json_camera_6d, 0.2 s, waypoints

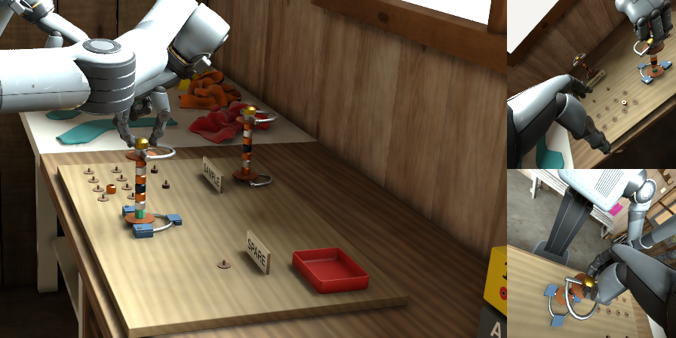R -200 -56 1516, -6 95 32, -100 -3 -9, 21, tips 16 28 123, 25 66 125, 6 65 125, -14 43 56. L -366 -177 1688, -7 95 31, -97 0 -24, 96, tips 17 13 122, 29 -106 123, 6 -107 125, -18 -107 121. Base. Camera 630, 7 -95 -32
{"right": {"position": [-0.200, -0.056, 1.516], "rotation": [0.073, 0.320, -0.945, -0.995, -0.034, -0.088], "gripper": 0.021, "thumb": [0.016, 0.028, 0.123], "index": [0.025, 0.066, 0.125], "middle": [0.006, 0.065, 0.125], "ring": [-0.014, 0.043, 0.056]}, "left": {"position": [-0.366, -0.177, 1.688], "rotation": [0.231, 0.321, -0.918, -0.970, 0.004, -0.243], "gripper": 0.096, "thumb": [0.017, 0.013, 0.122], "index": [0.029, -0.106, 0.123], "middle": [0.006, -0.107, 0.125], "ring": [-0.018, -0.107, 0.121]}, "base": [0.000, 0.000, 0.000]}

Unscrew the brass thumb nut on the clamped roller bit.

{"right": {"position": [-0.200, -0.057, 1.515], "rotation": [-0.285, 0.284, -0.915, -0.956, -0.146, 0.253], "gripper": 0.027, "thumb": [0.016, 0.025, 0.123], "index": [0.025, 0.070, 0.125], "middle": [0.006, 0.069, 0.125], "ring": [-0.013, 0.043, 0.056]}, "left": {"position": [-0.365, -0.177, 1.687], "rotation": [0.232, 0.322, -0.918, -0.970, 0.004, -0.243], "gripper": 0.096, "thumb": [0.017, 0.013, 0.122], "index": [0.029, -0.106, 0.123], "middle": [0.006, -0.107, 0.125], "ring": [-0.018, -0.107, 0.121]}, "base": [0.000, 0.000, 0.000]}
